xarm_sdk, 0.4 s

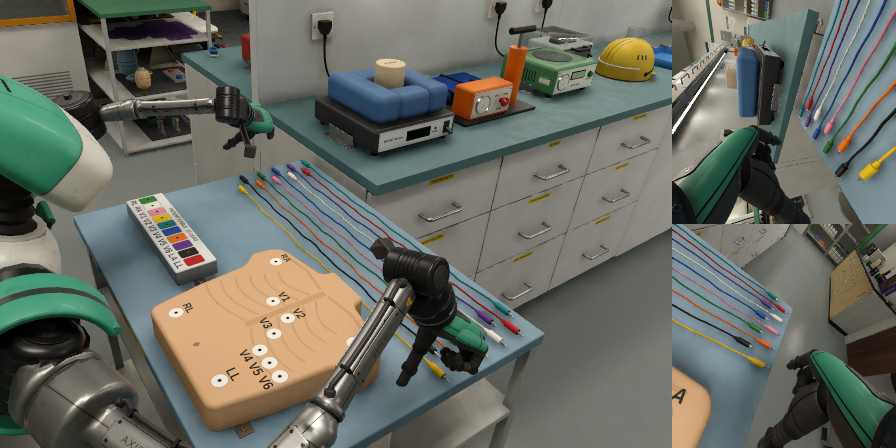R 575 -420 910, -17 -2 -99, 97 -16 -16, 72, tips 15 -12 123, 15 106 124, 6 44 74, -10 40 66, -21 39 60. L 663 350 959, 1 68 -73, -100 0 -1, 72, tips 15 12 123, 15 -106 124, 6 -44 74, -10 -40 66, -21 -39 59. Base. Camera 103 -790 1523, 50 68 -53, 82 -57 5
right.set_servo_cartesian([574.5, -419.7, 910.2, -170.6, 2.7, 81.3])
right.set_gripper_position(637)
right.move_thumb(15.1, -12.3, 123.0)
right.move_index(15.3, 105.6, 123.7)
right.move_middle(6.3, 43.7, 74.5)
right.move_ring(-9.8, 39.7, 66.2)
right.move_little(-21.3, 38.8, 59.6)
left.set_servo_cartesian([663.1, 350.0, 959.0, -179.0, 43.1, -89.3])
left.set_gripper_position(638)
left.move_thumb(15.1, 12.3, 123.0)
left.move_index(15.3, -105.6, 123.7)
left.move_middle(6.3, -43.9, 74.2)
left.move_ring(-9.8, -40.1, 66.1)
left.move_little(-21.3, -38.8, 59.5)
base.move(0.0, 0.0, 0.0)

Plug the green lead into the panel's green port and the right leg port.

right.set_servo_cartesian([621.5, -359.4, 913.1, -173.6, 17.5, 87.7])
right.set_gripper_position(635)
right.move_thumb(14.9, -12.0, 123.1)
right.move_index(15.6, 105.6, 124.2)
right.move_middle(6.3, 43.7, 74.3)
right.move_ring(-10.6, 39.5, 66.8)
right.move_little(-21.3, 38.5, 60.1)
left.set_servo_cartesian([663.2, 350.1, 959.0, -179.0, 43.1, -89.3])
left.set_gripper_position(635)
left.move_thumb(15.0, 12.0, 123.1)
left.move_index(15.6, -105.7, 124.2)
left.move_middle(6.3, -43.9, 74.1)
left.move_ring(-9.8, -40.2, 66.1)
left.move_little(-21.3, -38.6, 60.1)
base.move(0.0, -0.1, 0.0)
